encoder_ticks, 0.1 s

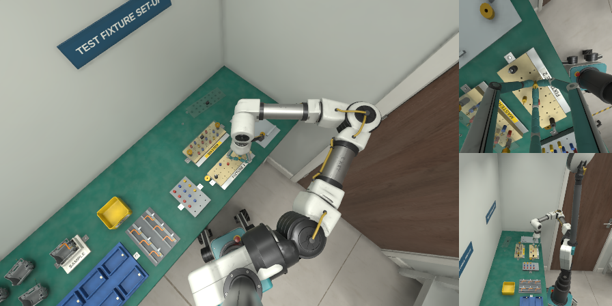R joints 114 60 -107 123 -85 84 99, 419 -202 51, 0 0 -100, -78 62 0, 7, tips 0 -11 198, 9 5 198, -8 4 198. Torso joints 243. Base. Camera 149 -32 940, 33 -15 -93, -42 -91 0
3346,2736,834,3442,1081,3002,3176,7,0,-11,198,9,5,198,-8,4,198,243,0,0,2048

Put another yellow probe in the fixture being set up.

3337,2737,830,3444,1071,2995,3178,0,0,-2,195,-4,-3,193,4,-3,193,243,0,0,2048
